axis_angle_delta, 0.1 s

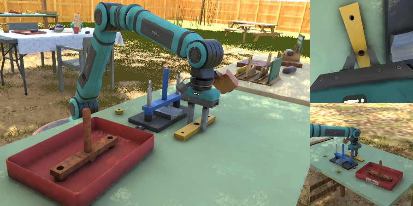R 905 -24 18, 0 0 -100, -98 -21 0, 36. Base. Camera 1402 -653 372, -70 63 -35, 65 76 6

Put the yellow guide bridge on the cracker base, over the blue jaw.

position: -0.3 0.0 4.7; rotation: -0.08 -0.99 0.09 0.1; gripper: 0.0
